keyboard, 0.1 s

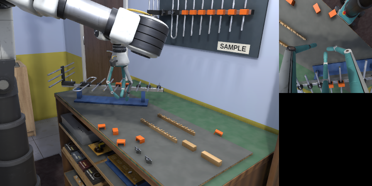R -81 344 981, 1 100 0, -69 1 72, 30, tips 0 -43 200, 10 6 200, -9 6 199. Base. Camera 453, 1 32 95, 100 -2 0

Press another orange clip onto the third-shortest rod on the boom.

> a1 f7 s18 e4 x1
